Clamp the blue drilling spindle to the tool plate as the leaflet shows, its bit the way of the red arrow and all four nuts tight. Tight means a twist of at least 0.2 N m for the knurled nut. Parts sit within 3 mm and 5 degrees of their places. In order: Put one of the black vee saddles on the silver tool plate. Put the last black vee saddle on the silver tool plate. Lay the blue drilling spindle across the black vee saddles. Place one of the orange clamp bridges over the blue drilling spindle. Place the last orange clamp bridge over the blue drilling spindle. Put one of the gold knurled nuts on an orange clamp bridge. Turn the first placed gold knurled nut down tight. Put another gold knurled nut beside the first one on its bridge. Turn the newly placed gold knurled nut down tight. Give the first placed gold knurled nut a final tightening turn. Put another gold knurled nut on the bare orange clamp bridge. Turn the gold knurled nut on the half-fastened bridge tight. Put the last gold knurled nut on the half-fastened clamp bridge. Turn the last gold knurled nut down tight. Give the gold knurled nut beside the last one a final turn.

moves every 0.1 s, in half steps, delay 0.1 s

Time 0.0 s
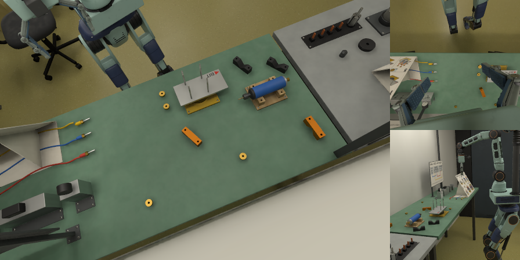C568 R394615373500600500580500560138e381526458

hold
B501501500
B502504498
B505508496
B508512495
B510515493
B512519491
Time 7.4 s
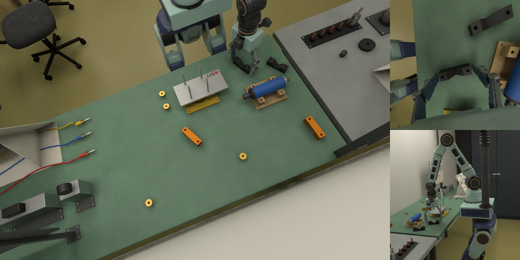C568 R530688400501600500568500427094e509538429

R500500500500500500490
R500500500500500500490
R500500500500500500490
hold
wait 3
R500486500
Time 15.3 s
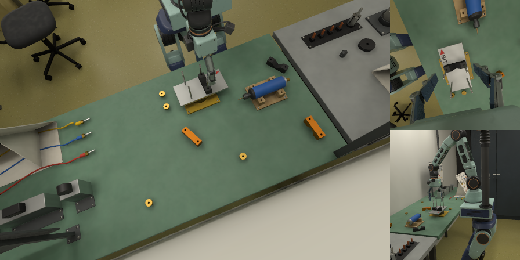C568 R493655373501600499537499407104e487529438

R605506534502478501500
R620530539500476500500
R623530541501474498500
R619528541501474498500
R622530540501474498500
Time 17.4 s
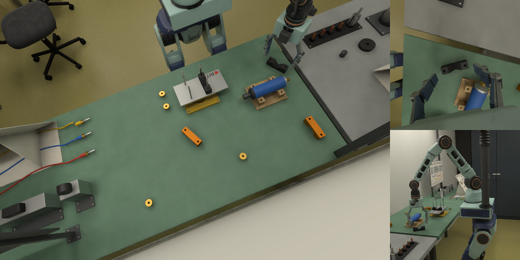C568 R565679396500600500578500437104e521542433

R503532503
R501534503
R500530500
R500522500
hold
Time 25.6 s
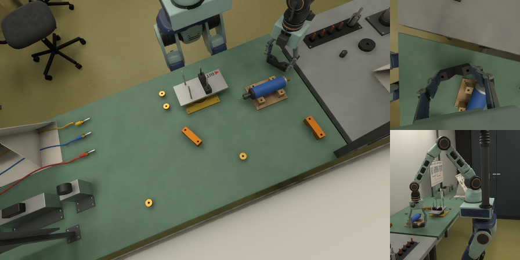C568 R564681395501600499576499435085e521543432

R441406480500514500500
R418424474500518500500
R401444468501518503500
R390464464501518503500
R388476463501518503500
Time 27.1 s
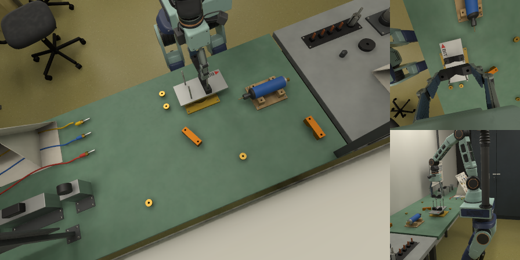C568 R485647370501600500539500408085e482528442

R457518483499504502500
R485526495
R498520499
hold
hold
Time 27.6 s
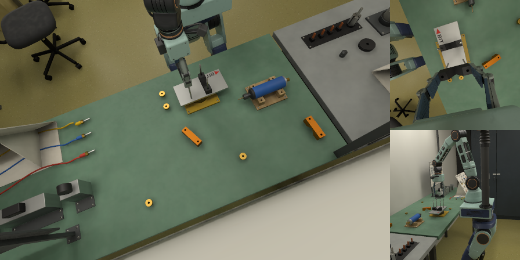C568 R473651366500600500536500407085e483529436

hold
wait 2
R501504498
R501508496
R501510496
R501510498
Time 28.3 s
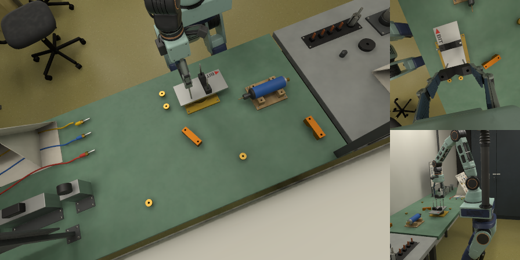C568 R474652365500600500536500407085e484530435

R500512500
R500512500
R500512500
R500510500
R500510500
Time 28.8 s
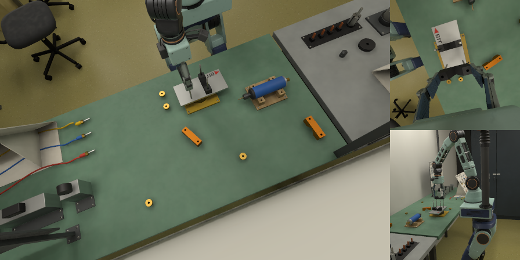C568 R474655365500600500536500407085e485530433

R500510500
R500512500
R500512500
R500510500
R500508500
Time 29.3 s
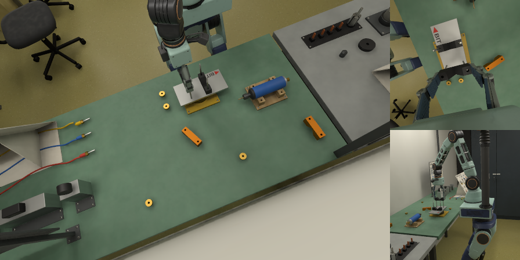C568 R474658365500600500536500407085e485531431

R500506500
hold
hold
hold
R500512500
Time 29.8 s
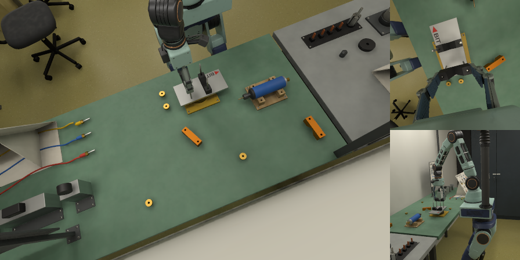C568 R474660365500600500536500407085e486531430

R500524500
R500534500
R500538500
R500540500
R500540500
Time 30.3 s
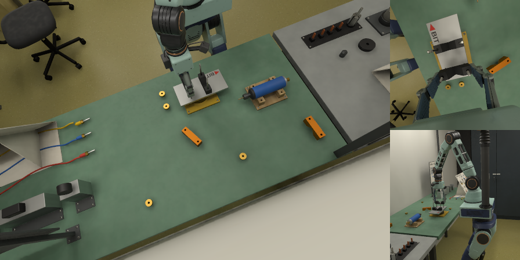C568 R474668365500600500536500407085e487533425

R500536500
R500532500
R500522500
R500512500
R500504500
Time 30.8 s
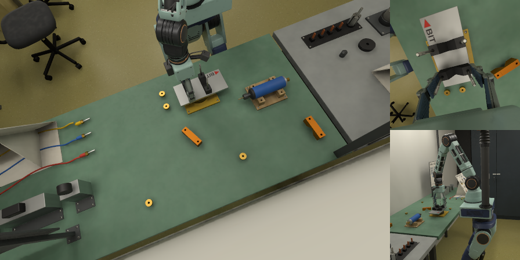C568 R474676365500600500536500407085e488537418

hold
hold
R500500500500500500500
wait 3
R500500500500500500515
hold
hold
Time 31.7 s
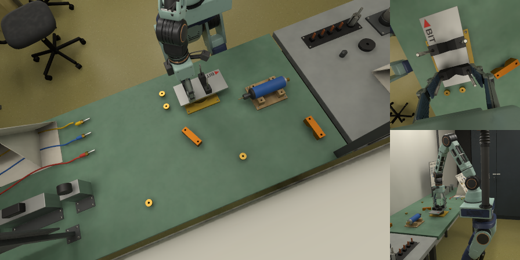C568 R474676365500600500536499407088e488537418

hold
hold
hold
R500486500
R500468500
R500442500
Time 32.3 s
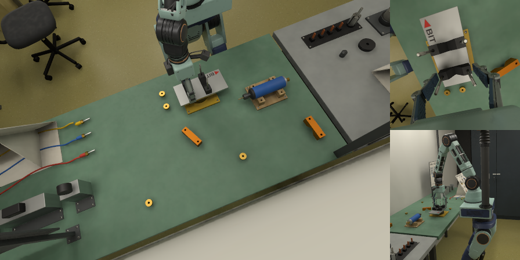C568 R474675365500600500536499407100e488536419

R503420499
R513406500
R530404500
R568444500
R604490500
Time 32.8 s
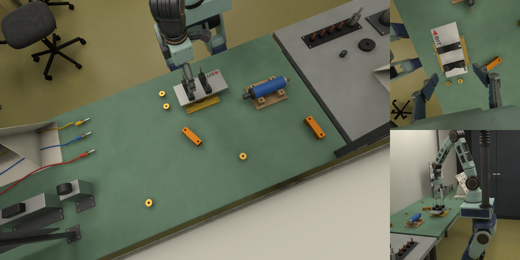C568 R477654365501600499536499407100e485530435

R623516500
R625520501502498501500
R625520501
R625520501
R621518500
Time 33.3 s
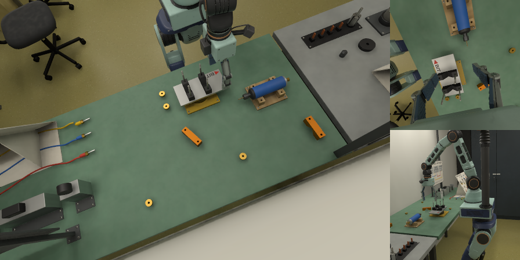C568 R508655365499600500537500407100e494532434

R620518501
R620518501
R614520499
R599526501
R574532500
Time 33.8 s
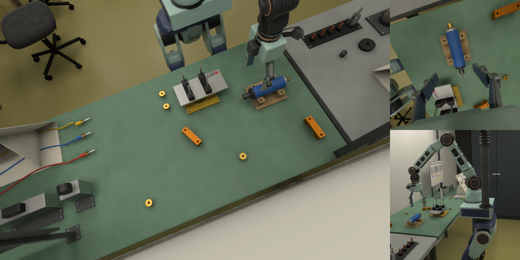C568 R540660366499600500537501407100e509538429

R540532499
R513528500
R500518500
hold
hold
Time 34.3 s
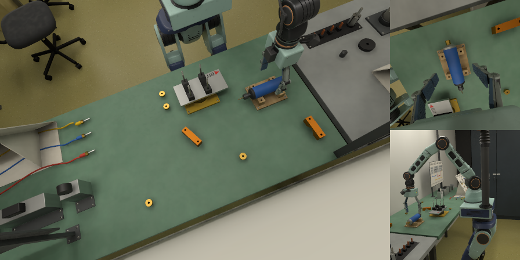C568 R550668366500600500537500407100e516543425

hold
R500510500500500500468
R501524503
R501534503
R501542503
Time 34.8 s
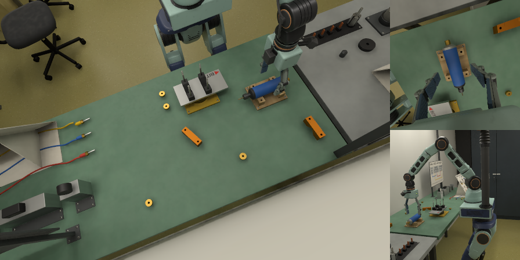C568 R551671366500600500537500407085e517544424

R500544500
R500542500
R500532500
R497522501
R498512499
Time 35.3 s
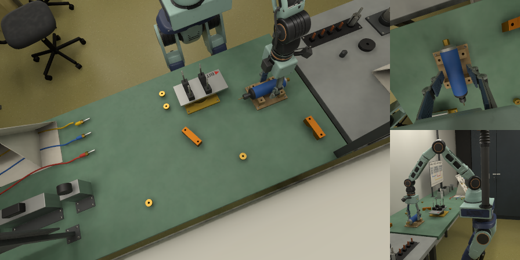C568 R551681366500600500537500407068e521548420

R500504500
hold
hold
R500500500498500499460
R500500500500500500460
R500500500500500500460
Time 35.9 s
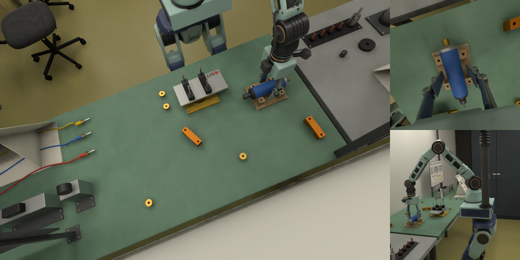C568 R550682366500600500537500407067e521549420

R501500498500500500460
R500500500500500500460
R500500500500500500490
R500500500500500500490
R500500500500500500490
